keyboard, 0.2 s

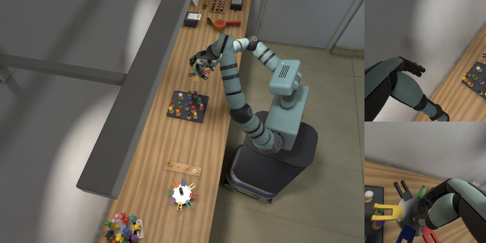R 44 1215 1070, -7 100 -4, -54 0 84, 16, tips 13 23 104, 17 52 105, 3 50 105. L 46 857 784, 0 100 0, 91 0 -42, 81, tips 13 10 103, 18 -89 104, 3 -90 105. Base. Camera 1498, -5 87 49, 100 6 0

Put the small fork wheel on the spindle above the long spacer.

R> a1 s1 x15 middle 1 1 1 L> a1 s1 B -5 38 5.1
